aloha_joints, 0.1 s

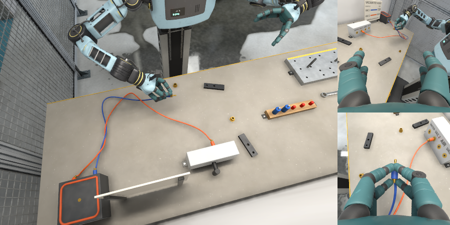R joints 37 69 -36 114 -75 64 -133, 464 -184 166, 19 68 -71, 96 -28 -1, 0, tips 19 -4 131, 19 5 132, -19 11 130, -19 -9 130. L joints -26 51 51 120 -48 90 -126, 338 302 284, 24 -91 -35, -87 -36 34, 112, tips 19 66 131, 19 -66 131, -19 -66 131, -19 66 131. Torso joints 731. Base. Camera 885 -257 828, -44 8 -89, 24 97 -3
[-0.452, 0.897, 0.897, 2.088, -0.834, 1.579, -2.196, 1.00, 0.019, 0.066, 0.131, 0.019, -0.066, 0.131, -0.019, -0.066, 0.131, -0.019, 0.066, 0.131, 0.646, 1.201, -0.634, 1.981, -1.304, 1.122, -2.326, 0.00, 0.019, -0.004, 0.131, 0.019, 0.005, 0.132, -0.019, 0.011, 0.130, -0.019, -0.009, 0.130, 0.731, 0.000, 0.000, 0.000]

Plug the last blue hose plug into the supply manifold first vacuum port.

[-0.452, 0.897, 0.897, 2.088, -0.834, 1.579, -2.196, 1.00, 0.019, 0.066, 0.131, 0.019, -0.066, 0.131, -0.019, -0.066, 0.131, -0.019, 0.066, 0.131, 0.736, 1.173, -0.632, 2.011, -1.396, 1.117, -2.100, 0.00, 0.019, 0.020, 0.116, 0.019, -0.031, 0.104, -0.019, -0.022, 0.108, -0.019, 0.023, 0.108, 0.731, 0.000, 0.000, 0.000]
